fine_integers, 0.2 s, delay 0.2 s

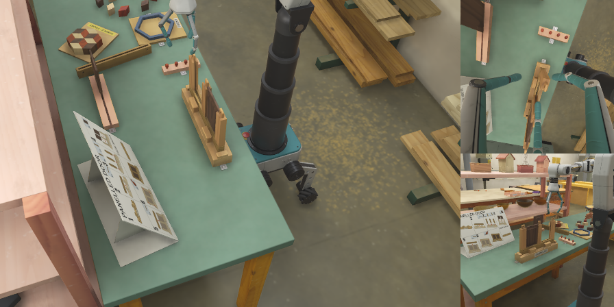R 406 -9 289, 0 0 -100, -96 27 0, 79, tips 0 -46 199, 38 22 199, -40 25 200. Base. Camera 785 1196 1374, -26 -53 -80, -93 37 6
40595,-877,28871,18946,-25052,-75,7872,0,-4630,19908,3840,2216,19946,-3959,2467,19971,0,0,0

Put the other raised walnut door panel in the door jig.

44201,-2806,28094,14324,-27926,-28,7869,0,-4549,19902,3908,2262,19915,-3986,2404,19968,0,15,0
